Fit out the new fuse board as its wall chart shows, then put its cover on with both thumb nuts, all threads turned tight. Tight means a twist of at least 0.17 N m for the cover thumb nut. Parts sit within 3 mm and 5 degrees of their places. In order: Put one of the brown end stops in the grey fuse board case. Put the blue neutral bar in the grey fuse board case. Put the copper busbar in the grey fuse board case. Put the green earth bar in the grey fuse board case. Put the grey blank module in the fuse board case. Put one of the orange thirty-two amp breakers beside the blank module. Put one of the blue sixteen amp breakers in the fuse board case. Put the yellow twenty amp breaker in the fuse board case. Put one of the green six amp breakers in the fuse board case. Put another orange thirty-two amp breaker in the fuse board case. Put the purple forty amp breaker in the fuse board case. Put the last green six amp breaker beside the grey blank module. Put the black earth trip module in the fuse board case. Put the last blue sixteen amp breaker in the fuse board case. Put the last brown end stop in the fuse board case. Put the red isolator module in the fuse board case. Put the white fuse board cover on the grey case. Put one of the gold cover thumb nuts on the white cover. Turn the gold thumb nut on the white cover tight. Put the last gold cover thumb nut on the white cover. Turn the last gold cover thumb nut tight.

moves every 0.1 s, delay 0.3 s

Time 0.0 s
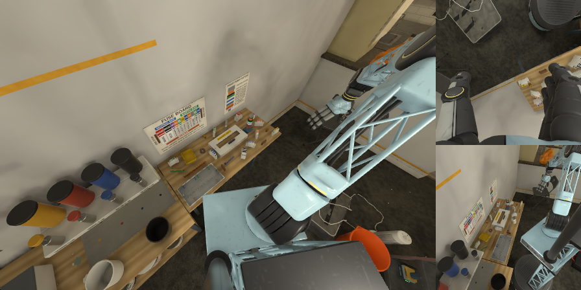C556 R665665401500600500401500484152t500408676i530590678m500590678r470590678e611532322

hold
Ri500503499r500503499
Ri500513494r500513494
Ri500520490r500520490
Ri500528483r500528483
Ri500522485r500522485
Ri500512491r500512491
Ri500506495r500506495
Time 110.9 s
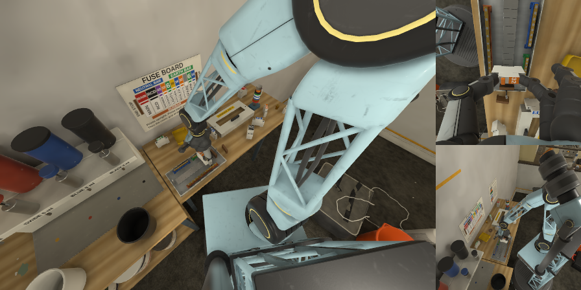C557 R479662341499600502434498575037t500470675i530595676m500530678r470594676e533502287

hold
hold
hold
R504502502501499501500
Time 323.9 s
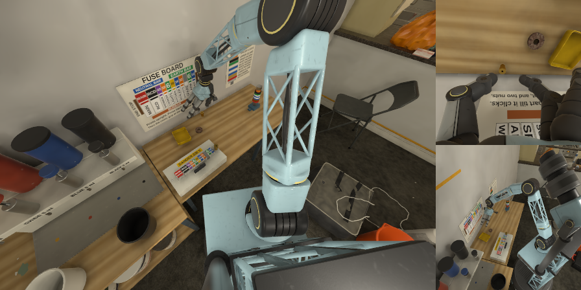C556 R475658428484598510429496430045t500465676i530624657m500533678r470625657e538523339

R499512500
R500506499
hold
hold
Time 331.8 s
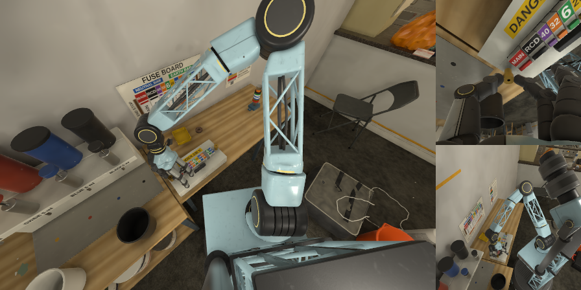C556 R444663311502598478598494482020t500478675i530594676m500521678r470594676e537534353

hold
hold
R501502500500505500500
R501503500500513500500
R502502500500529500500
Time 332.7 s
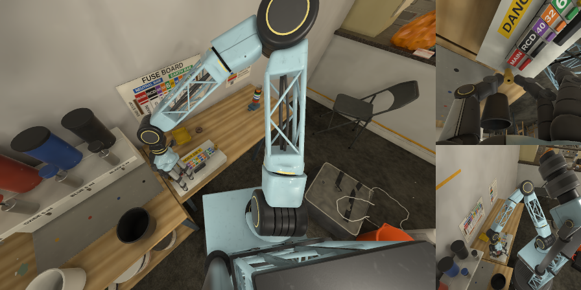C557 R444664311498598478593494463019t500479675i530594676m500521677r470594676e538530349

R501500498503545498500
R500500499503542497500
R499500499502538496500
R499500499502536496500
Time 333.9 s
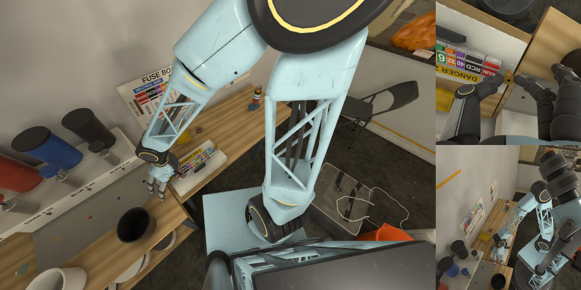C556 R445664310494600501444498417019t500479676i530594676m500521677r470594676e523506300

R500499500501548500500
R500499500500548500500
R500499501500547500500
R501499501500546500500
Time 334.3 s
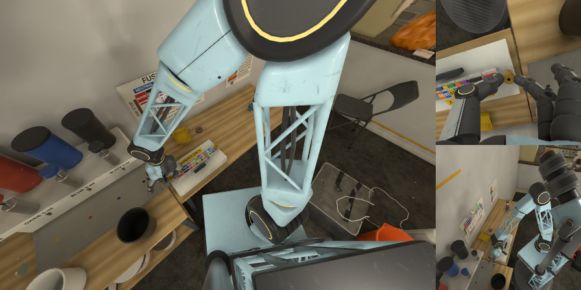C556 R444664310500600500405500469018t500479676i530594676m500521677r470594676e518507298

R501499500500545500500
R501499500500545500500
R500500501500546499500
R500499500500546499500
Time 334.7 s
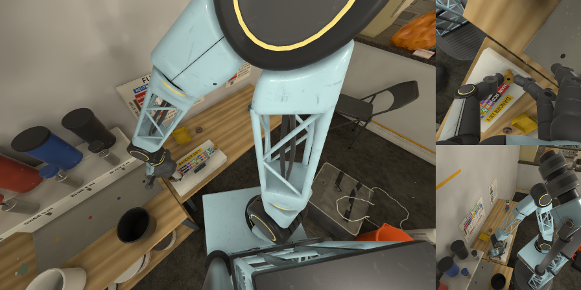C556 R444664310500600500407500536018t500479676i530594676m500520677r470594676e517506293

R500499500500546500500
R501499500500546500500
R501499500500546500500
R500499500500545500500
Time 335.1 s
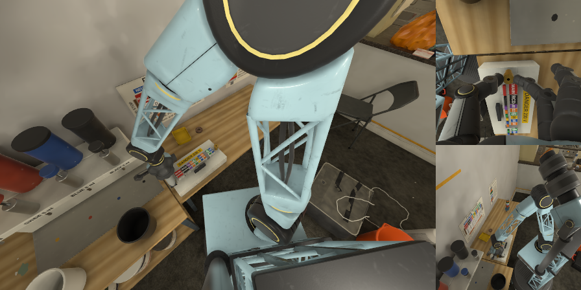C556 R444664310500600500449500586018t500478676i530594676m500520677r470594676e515506290

R500499500501545500500
R500499500500546500500
R500499500500546500500
R501499501500546500500
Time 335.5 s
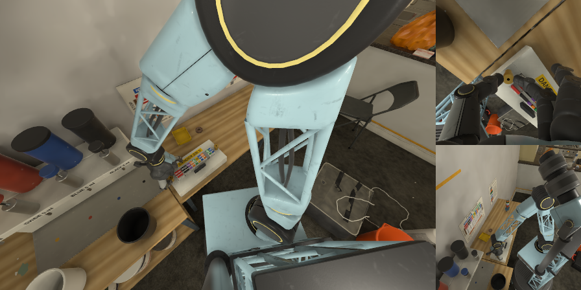C556 R444664310500600500512500599018t500478676i530594676m500520677r470594676e514506287

R500499501500545500500
R500499501500545500500
R500499501500546500500
R500499500501546500500
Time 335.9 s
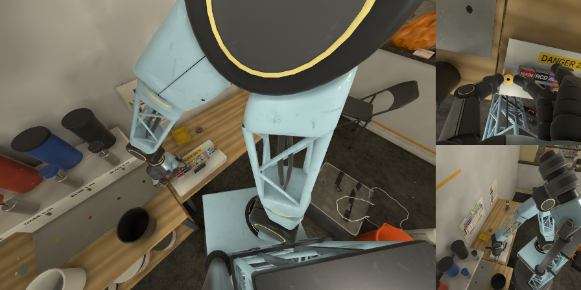C556 R444664310500600500571500571018t500478676i530594676m500520677r470594676e513505284

R500499501501546500500
R500499501500534500500
R500499501500516500500
R500499501500504500500
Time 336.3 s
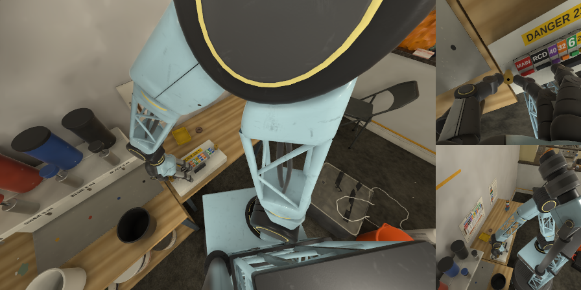C556 R444664310500600500599500513018t500478676i530594676m500520677r470594676e512505282

hold
Rm500489496
R500497500t500504498m500495498
R500494500t500499500m500499500
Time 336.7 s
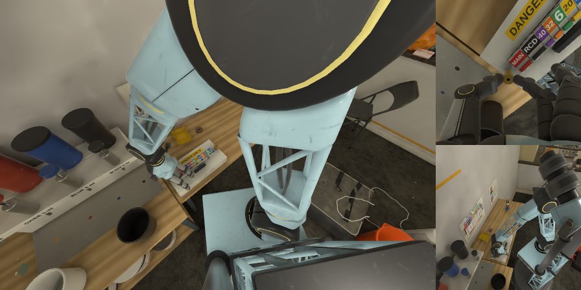C556 R444664310500600500598500481018t500478676i530594676m500520677r470594676e512505281

R500493500500488500500m500501500
R500494499500471500500
R500497499500459500500t500498500m500501500
R500499500500455500500t500494500i500514493m500505500r500514493
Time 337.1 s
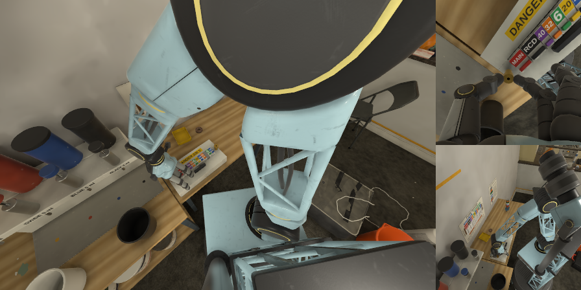C556 R444662310500600500598500483019t500478676i530594676m500521678r470594676e512505280

R501500500500455500500i500517491r500517491
R501500500500455500500i500521488r500520488
R501500499500455500500i500515490r500518488
R500500499500455500500i500512491
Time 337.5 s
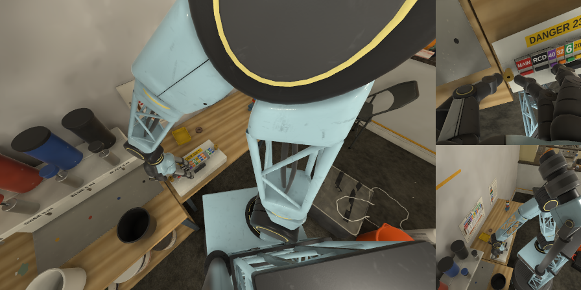C556 R444661310500600501592500539025t500475676i530601673m500523678r470601673e514505282

R500500500500456500500i500508493r500508493
R500500501500456500500i500506495
R501499500500456500500r500503498
R501500500500455500500
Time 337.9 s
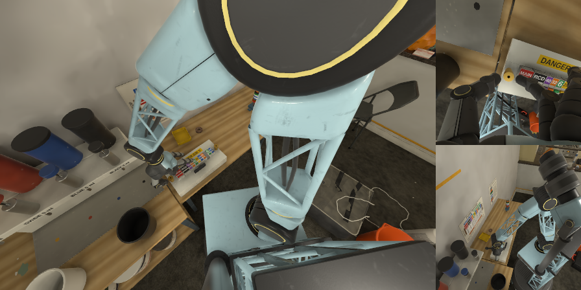C556 R444661310500600501550500587030t500472676i530620661m500526678r470621660e515505284

R501500500500455500500
R501500500500455499500
R500499500500456499500
R500500500499456500500
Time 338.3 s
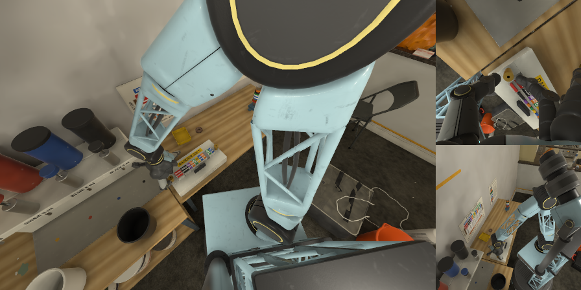C556 R444661310500600501487499599030t500472676i530625657m500526678r470625657e516505286

R501500500499456500500
R501500501500455500500
R500499500500455500500
R500500500500456500500
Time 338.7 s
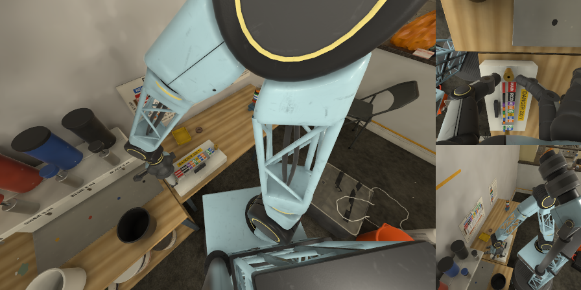C556 R444661310500600500430500572030t500472676i530625657m500526678r470625657e517505288

R500500501500456500500
R500500501500455500500
R500500500500454500500
R501500500500453500500
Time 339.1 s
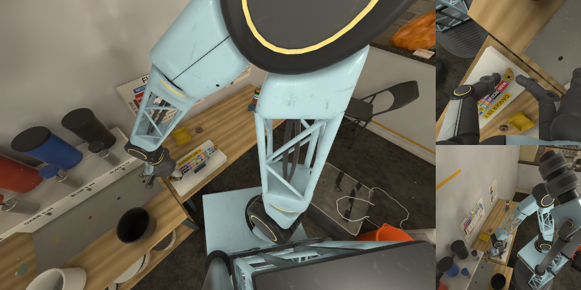C556 R444661310500600501401500515030t500472676i530625657m500526678r470625657e518505291

R501500500500453500500
R500500500499454500500
R499500500499454500500
R499499501500453500500
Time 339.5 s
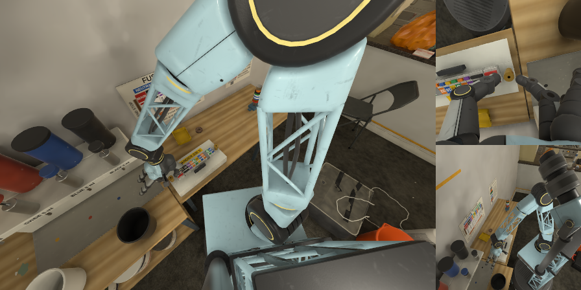C556 R444661310500600501413500451030t500472676i530625657m500526678r470625657e520506294

R500499501500453500500
R500500500500453500500
R500500500500453500500
R500500500500452500500
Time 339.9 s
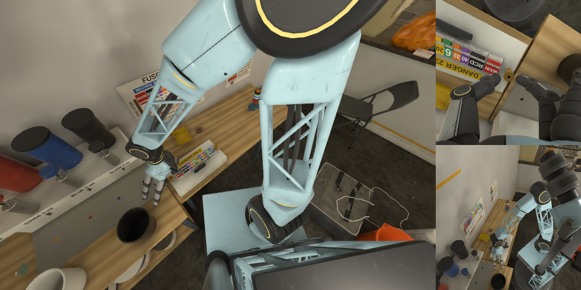C556 R444661310500600500463500407030t500472676i530625657m500526678r470625657e521506299

R500502500500450500500
R500504500500453500500
R500503500500470500500
R500500499500488500500
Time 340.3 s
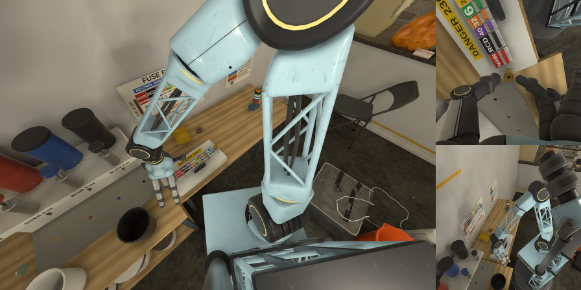C556 R444661311500600500531500405030t500472676i530625657m500526678r470625657e523508305

hold
R500500500
Rt500501500
R501502499t500505500m500496500
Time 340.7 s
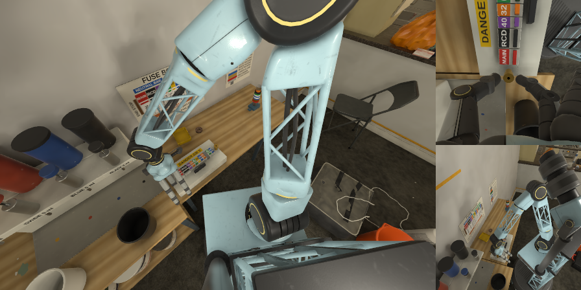C556 R444662310500600501564500423030t500472676i530625657m500526678r470625657e524510311

R501503499
R500502499
Rt500504500m500496500
R500500500500503500500t500504500
R500500500500508500500t500499500m500496500
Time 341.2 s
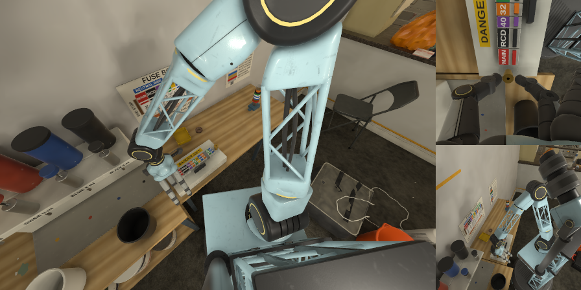C556 R444663310500600501563500422025t500475676i530625657m500523678r470625657e524510311

R500500500500524500500t500502499m500498499
R501500500500540500500t500505498i500496504m500493497r500496504
R501500500500548500500t500509497i500493506m500488495r500493506
R501500500500549500500t500509497i500493506m500487495r500493506
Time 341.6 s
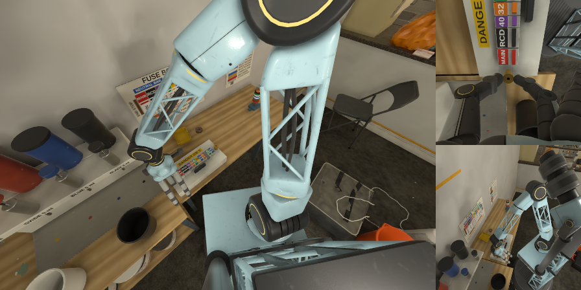C556 R444663310500600501559500419020t500477676i530625657m500521678r470625657e523510310

R501500500500549500500t500509497i500492506r500492506
R500500500500548500500i500492506r500492506
R501500500500547500500i500492506r500492506
R501500500500547500500i500492505m500487496r500492505
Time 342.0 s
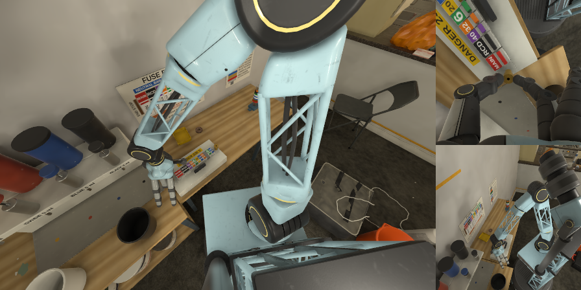C556 R444663310500600500500500400018t500479675i530619662m500520677r470619662e521508303

R501500500500547500500i500492505r500492505
R501500500500546500500i500492505r500492505
R501500500500546500500i500492505r500492504
R501500500500546500500
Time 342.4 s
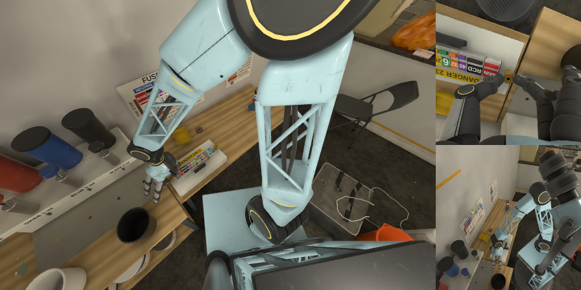C556 R444663310500600500437500423017t500479675i530610669m500520677r470610669e519507298

R500500500500546500500
R501500500500546499500i500499500m500486495r500495502
R501500500500547499500
R501500500500546500500
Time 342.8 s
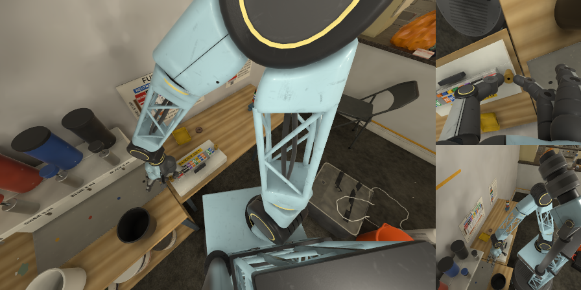C556 R444663310499600500402500479017t500479675i530601674m500520677r470600674e518506294

R501500500500546500500i500498501
R501501500500546500500
R500501500500547500500
R501500500501546500500
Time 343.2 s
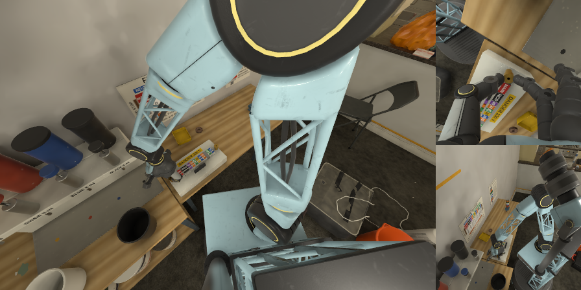C556 R444663310500600500410500544017t500480675i530599674m500520677r470596676e517506290

R501500500501546500500
R500501500500546500500
R500501500500547500500
R500500500500547500500
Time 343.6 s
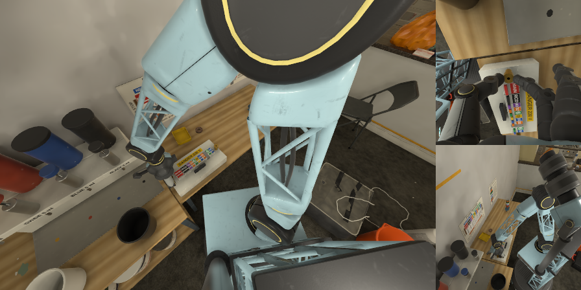C556 R444663310500600500457500590017t500480675i530597676m500520677r470595676e515505288

R500500500500546500500
R500501500500546500500
R500501500500546500500
R500500500500546500500
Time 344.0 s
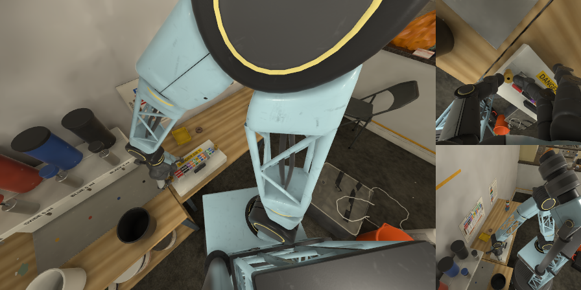C556 R444663310500600500523500597017t500480675i530597676m500520677r470595676e514505285

R500500500500546500500
R500500500500546500500
R500500500500547500500
R500500500500547499500
